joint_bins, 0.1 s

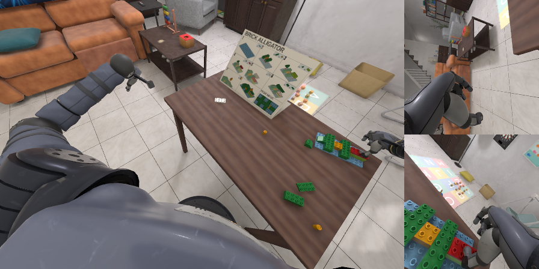R joints 32 49 -17 67 47 -49 6, 637 -534 38, 15 -3 -99, 97 -20 15, 35, tips 15 13 111, 15 82 114, 6 44 74, -10 40 66, -22 39 60. L joints 20 67 -15 104 25 -81 17, 510 563 142, -10 56 -82, -98 -18 0, 34, tips 15 -13 124, 15 -80 125, 6 -44 74, -10 -40 66, -21 -39 59. Torso joints 616. Base. Camera 110 30 574, 50 20 -84, 37 -93 0

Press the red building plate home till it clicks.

130 132 129 137 126 118 134 106 128 128 128 128 128 128 128 128 128 128 128 128 128 128 128 125 130 130 129 130 130 129 89 128 128 128 128 128 128 128 128 128 128 128 128 128 128 128 128 128 128 128
